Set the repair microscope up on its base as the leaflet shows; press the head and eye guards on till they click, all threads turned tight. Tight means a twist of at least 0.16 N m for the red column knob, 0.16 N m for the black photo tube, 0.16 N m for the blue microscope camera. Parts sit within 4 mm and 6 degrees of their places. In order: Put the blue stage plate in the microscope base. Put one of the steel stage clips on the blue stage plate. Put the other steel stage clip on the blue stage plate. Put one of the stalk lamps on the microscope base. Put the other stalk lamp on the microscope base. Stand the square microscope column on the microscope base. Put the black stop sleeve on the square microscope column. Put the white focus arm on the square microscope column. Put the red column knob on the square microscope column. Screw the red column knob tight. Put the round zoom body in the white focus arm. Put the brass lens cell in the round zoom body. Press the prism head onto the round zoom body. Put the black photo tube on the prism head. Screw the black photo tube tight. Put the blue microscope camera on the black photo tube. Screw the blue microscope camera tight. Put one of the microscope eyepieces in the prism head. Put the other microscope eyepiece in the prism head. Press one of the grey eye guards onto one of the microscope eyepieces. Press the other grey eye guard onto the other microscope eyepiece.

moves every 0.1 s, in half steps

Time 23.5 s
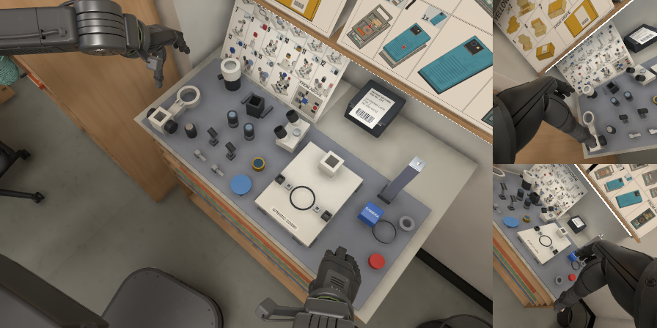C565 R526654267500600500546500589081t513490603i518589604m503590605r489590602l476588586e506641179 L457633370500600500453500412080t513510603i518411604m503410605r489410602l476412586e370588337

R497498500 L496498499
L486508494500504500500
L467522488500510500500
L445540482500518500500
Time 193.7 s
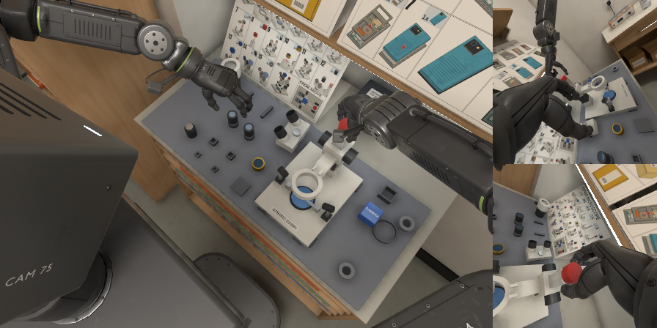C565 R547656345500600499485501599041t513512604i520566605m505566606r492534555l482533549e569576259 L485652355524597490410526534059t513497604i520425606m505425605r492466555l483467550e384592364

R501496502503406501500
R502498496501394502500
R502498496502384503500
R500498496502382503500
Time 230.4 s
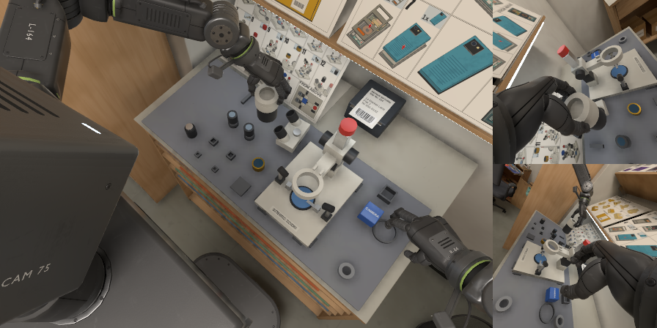C565 R562652284489597523459474588045t512511604i520568605m505568605r492534555l482533550e566591186 L505662370498600502405498530050t512492605i520429605m504429605r492464547l482465543e414592375

L554470385499584498500e584506507
L555476382500584500500e595506503
L555482382500582500500e606512496
L555486382500582500500e611514490
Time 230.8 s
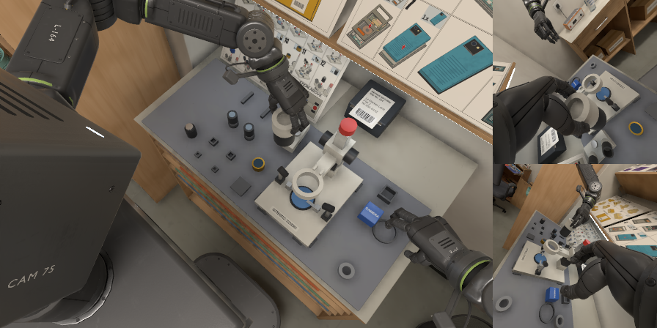C565 R562652284489597523459474588045t512511604i520568605m505568605r492534555l482533550e566592185 L516658349500600503434498575050t512492605i520429605m504429605r492464547l482465543e429593375

L553490383499582498500e618518482
L550494387499582498500e620518474
L545500397500574500500e617520466
L540506412500564500500e604522462
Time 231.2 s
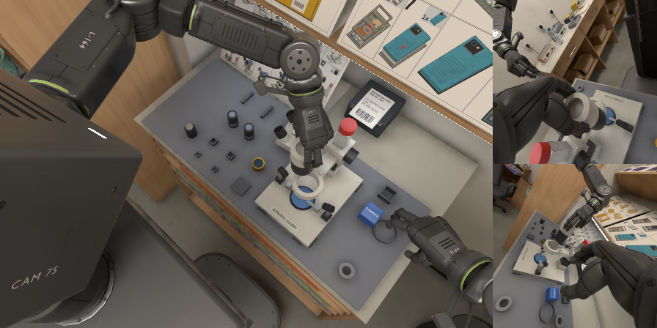C565 R563652284489597523459474588045t512511604i520568605m505568605r492534555l482533550e566592185 L524657330501600503475497597050t512492605i520429605m504429605r492464547l482465543e449596371

L527516437499546498500e574524468
L515520460499528498500e549520477
L503516482499514498500
L499508494
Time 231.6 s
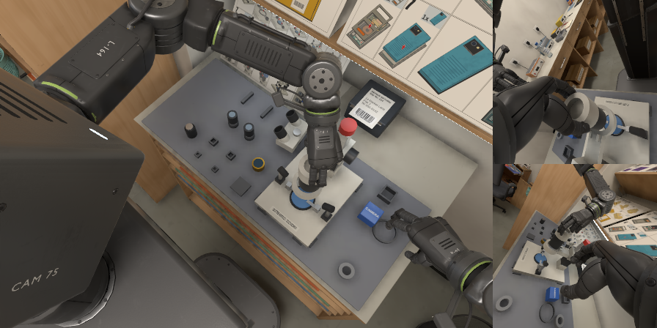C565 R563652284489597523459474588045t512511604i520568605m505568605r492534555l482533550e566592185 L528661324502600502492498600050t512492605i520429605m504429605r492464547l482465543e458599367

hold
hold
hold
L497496499
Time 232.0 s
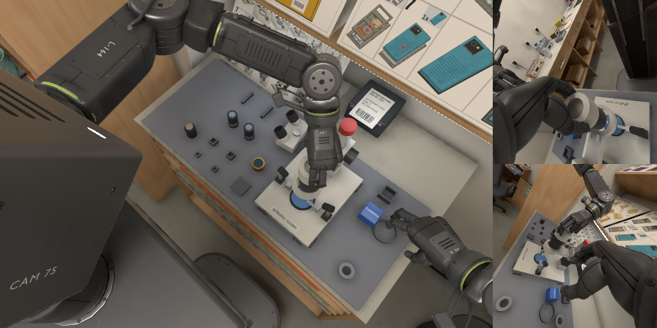C565 R563652284489597523459474588045t512511604i520568605m505568605r492534555l482533550e566592185 L528661324502600502492498600050t512492605i520429605m504429605r492464547l482465543e459600366

hold
hold
L494496499
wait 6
L497498502501500506500
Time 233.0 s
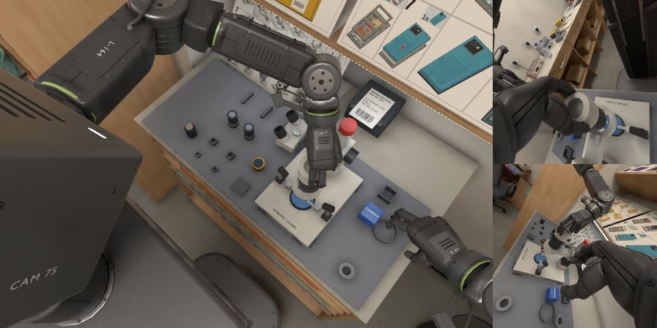C565 R563652284489597523459474588045t512511604i520568605m505568605r492534555l482533550e566592185 L527661323502600502492498600050t512492605i520429605m504429605r492464547l482465543e459600367

L499500503504498510500
L499500503502498508500
L498500501
L498500501
